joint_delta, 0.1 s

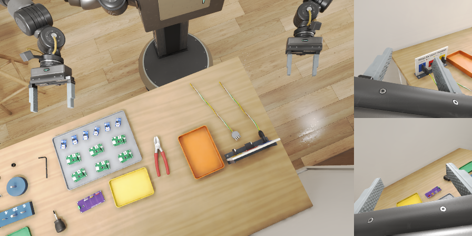R joints 67 114 -45 144 -34 -38 -46, 427 -531 371, 97 -23 -7, -24 -96 -15, 110. L joints 36 61 -6 139 -52 -32 -93, 542 296 279, 90 -41 -12, -43 -86 -27, 70. Torso joints 620. Camera 723 -227 1099, -19 6 -98, 31 95 0

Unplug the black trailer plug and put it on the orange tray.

R501500498499501501499500 L703467325495335437705466
